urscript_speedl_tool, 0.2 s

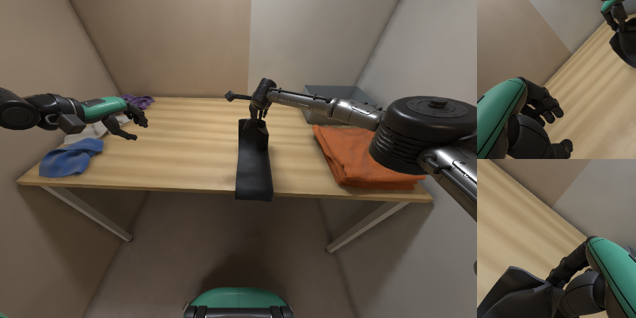R 65 368 597, 1 98 20, 5 -20 98, 0, tips 15 39 124, 21 52 126, 6 52 126, -12 47 122, -28 49 109. L -294 275 383, 14 94 32, -40 35 -85, 31, tips 15 -24 124, 21 -69 125, 4 -69 125, -13 -70 122, -28 -72 109. Base. Head 0 39. Camera 500, 0 72 69, 100 0 0

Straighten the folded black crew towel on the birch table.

speedl(in_tool([0.000, -0.080, -0.090, 0.30, -0.01, 0.00]), a=5) # right
rq_move(255) # right
set_thumb([0.000, 0.000, 0.000]) # right
set_index([0.000, 0.000, 0.000]) # right
set_middle([0.000, 0.000, 0.000]) # right
set_ring([0.000, 0.000, 0.000]) # right
set_little([0.000, 0.000, 0.000]) # right
speedl(in_tool([0.000, 0.000, 0.000, 0.00, 0.00, 0.00]), a=5) # left
rq_move(173) # left
set_thumb([0.000, 0.000, 0.000]) # left
set_index([0.000, 0.000, 0.000]) # left
set_middle([0.000, 0.000, 0.000]) # left
set_ring([0.000, 0.000, 0.000]) # left
set_little([0.000, 0.000, 0.000]) # left
set_base([0.000, 0.000, 0.00])
set_head([0.00, 0.00])
